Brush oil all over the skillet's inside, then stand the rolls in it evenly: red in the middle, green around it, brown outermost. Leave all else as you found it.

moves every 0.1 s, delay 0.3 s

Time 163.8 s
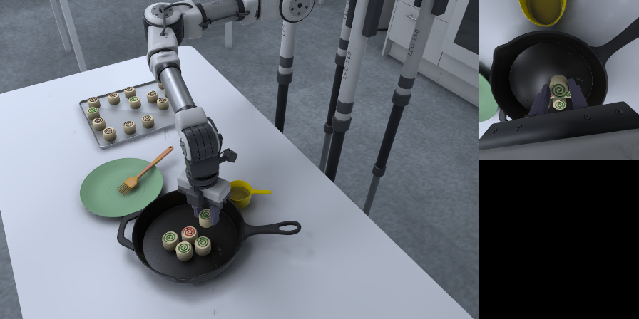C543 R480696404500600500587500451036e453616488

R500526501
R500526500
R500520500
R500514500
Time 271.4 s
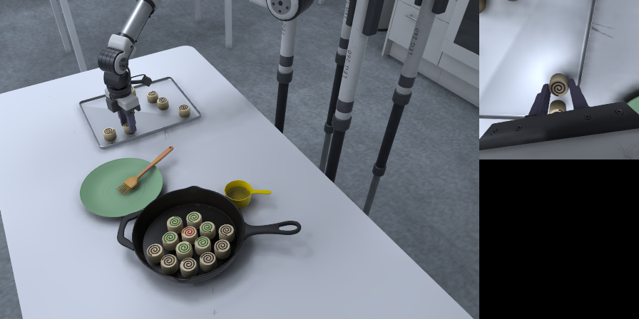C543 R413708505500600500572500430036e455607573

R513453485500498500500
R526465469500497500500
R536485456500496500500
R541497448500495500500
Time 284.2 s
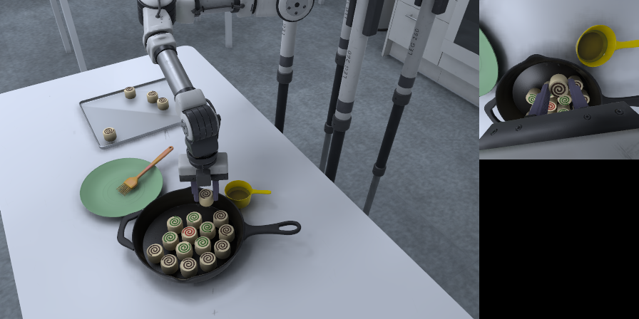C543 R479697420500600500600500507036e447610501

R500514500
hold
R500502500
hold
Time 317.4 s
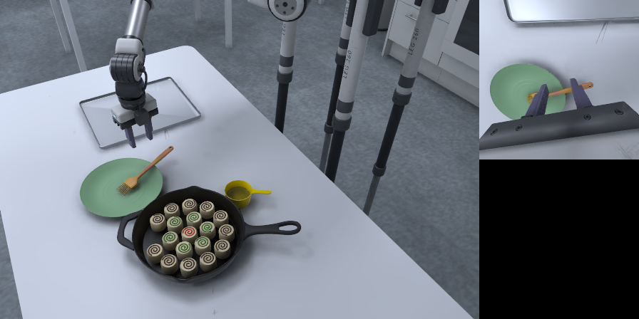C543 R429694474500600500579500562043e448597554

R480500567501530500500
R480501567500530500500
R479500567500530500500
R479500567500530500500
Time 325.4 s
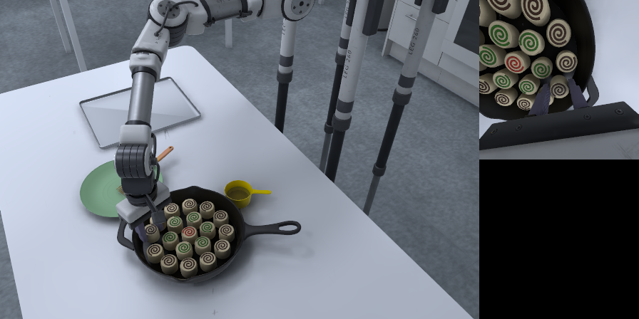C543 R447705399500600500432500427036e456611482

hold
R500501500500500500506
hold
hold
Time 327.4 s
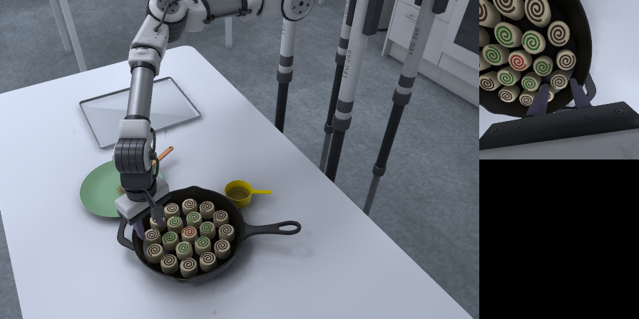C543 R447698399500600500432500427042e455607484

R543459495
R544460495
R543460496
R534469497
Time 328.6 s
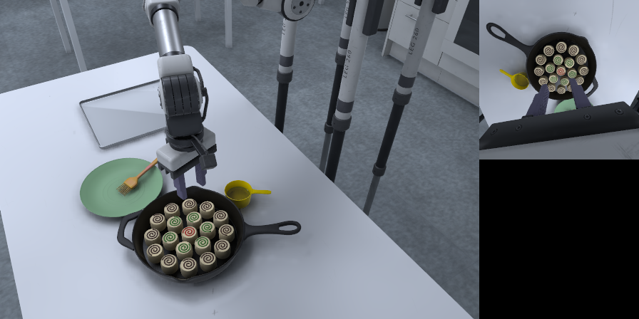C543 R474663396500600500432500427042e461583484

hold
hold
hold
hold
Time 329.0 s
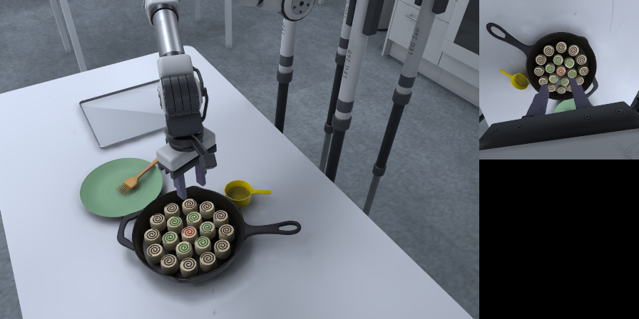C543 R474663396500600500432500427042e461583484

hold
hold
hold
hold
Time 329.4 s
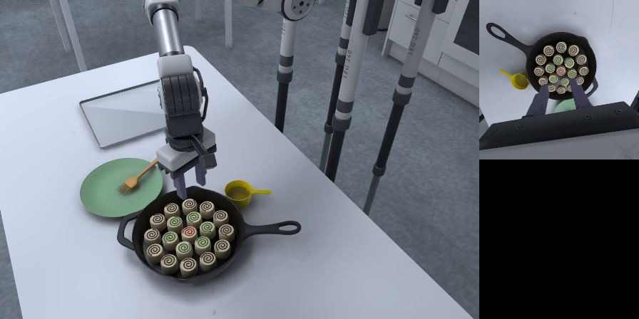C543 R474663396500600500432500427042e461583484

hold
hold
hold
hold
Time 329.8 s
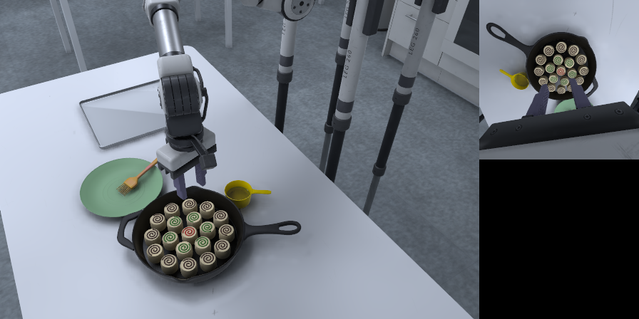C543 R474663396500600500432500427042e461583484

done
